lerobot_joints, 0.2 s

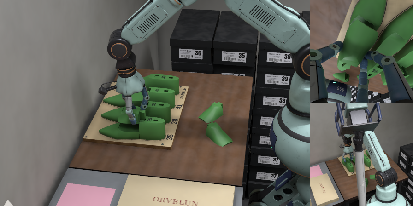R joints -8 36 88 -3 55 98, 503 63 895, -13 -4 -99, 2 -100 4, 36, tips 0 -49 147, 8 13 148, -9 12 148. Torso joints 265. Base. Camera 113 1403 1858, 20 -81 -56, -98 -21 -4
{"j1.pos": -7.5, "j2.pos": 36.0, "j3.pos": 88.3, "j4.pos": -3.0, "j5.pos": 55.0, "j6.pos": 98.2, "grip.pos": 26, "thumb_x.pos": 0.0, "thumb_y.pos": -48.5, "thumb_z.pos": 147.0, "index_x.pos": 7.8, "index_y.pos": 13.0, "index_z.pos": 148.3, "middle_x.pos": -9.2, "middle_y.pos": 11.5, "middle_z.pos": 148.2, "t1.pos": 265.3, "forward.pos": 0.0, "left.pos": 0.0, "turn_left.pos": 0.0}

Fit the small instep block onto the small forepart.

{"j1.pos": -7.5, "j2.pos": 36.3, "j3.pos": 88.4, "j4.pos": -3.0, "j5.pos": 54.6, "j6.pos": 98.2, "grip.pos": 15, "thumb_x.pos": 0.0, "thumb_y.pos": -14.9, "thumb_z.pos": 138.1, "index_x.pos": 1.6, "index_y.pos": -9.4, "index_z.pos": 140.2, "middle_x.pos": -4.1, "middle_y.pos": -8.8, "middle_z.pos": 141.2, "t1.pos": 265.3, "forward.pos": -0.2, "left.pos": 0.0, "turn_left.pos": 0.0}
